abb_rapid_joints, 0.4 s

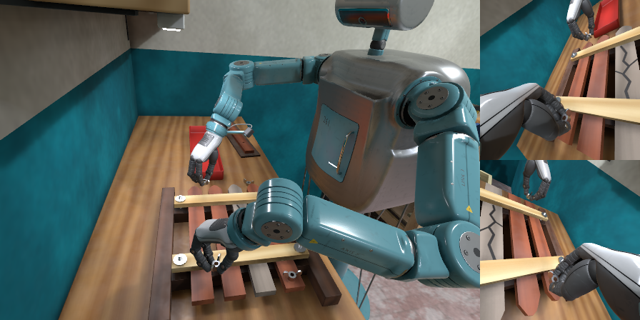R joints 90 22 -96 95 54 -53 48, 536 6 98, 1 0 -100, 80 61 1, 8, tips 15 34 124, 21 59 126, 4 55 124. L joints 44 48 -25 92 71 -73 -24, 547 311 98, 1 0 -100, -73 68 -1, 9, tips 15 -36 124, 21 -61 125, 4 -58 124. Torso joints 285. Base. Camera 614 654 520, -24 -85 -47, -97 23 8
T_ROB_R: MoveAbsJ [89.8,21.8,-96.1,94.9,54.0,-53.3,47.8], vmax, fine, tool0;
T_ROB_R: g_MoveTo 8.1;
T_ROB_R: Set_thumb [14.8,34.3,124.0];
T_ROB_R: Set_index [21.1,59.5,125.9];
T_ROB_R: Set_middle [4.2,55.3,123.8];
T_ROB_L: MoveAbsJ [43.5,48.0,-24.6,92.0,70.6,-72.5,-24.4], vmax, fine, tool0;
T_ROB_L: g_MoveTo 8.8;
T_ROB_L: Set_thumb [15.4,-35.7,123.6];
T_ROB_L: Set_index [21.4,-61.3,125.0];
T_ROB_L: Set_middle [4.3,-57.8,124.0];
Set_torso [284.9];
Set_base [0.0,0.0,0.0];

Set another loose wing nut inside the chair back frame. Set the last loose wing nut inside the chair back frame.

T_ROB_R: MoveAbsJ [86.7,25.6,-96.8,102.6,47.1,-56.4,55.7], vmax, fine, tool0;
T_ROB_R: g_MoveTo 0.0;
T_ROB_R: Set_thumb [16.7,43.9,121.0];
T_ROB_R: Set_index [20.4,50.7,123.0];
T_ROB_R: Set_middle [4.2,54.8,123.6];
T_ROB_L: MoveAbsJ [39.9,50.6,-23.0,89.2,79.8,-73.9,-40.3], vmax, fine, tool0;
T_ROB_L: g_MoveTo 0.0;
T_ROB_L: Set_thumb [17.4,-42.8,121.5];
T_ROB_L: Set_index [21.2,-54.9,122.9];
T_ROB_L: Set_middle [4.3,-58.3,123.3];
Set_base [0.1,0.1,0.0];
